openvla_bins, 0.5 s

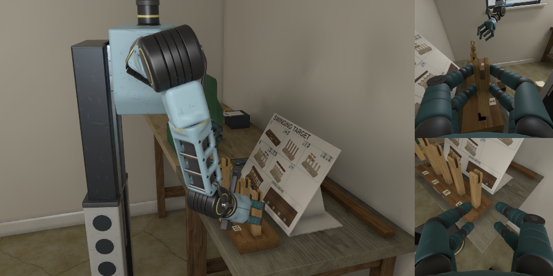R 101 187 969, 45 28 85, 87 8 -49, 35, tips 19 -26 131, 19 26 131, -19 25 131, -19 -25 131. L 12 8 1371, 19 50 -85, -98 15 -13, 15, tips 19 13 130, 19 -19 130, -19 -17 131, -19 15 130. Base. Camera 669, 0 -94 -33

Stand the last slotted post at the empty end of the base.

128 128 128 128 128 128 81 128 128 128 128 128 128 128 128 128 128 128 128 127 132 130 130 122 136 1 128 129 129 128 128 127 128 128 127 128 128 129 128 128 128
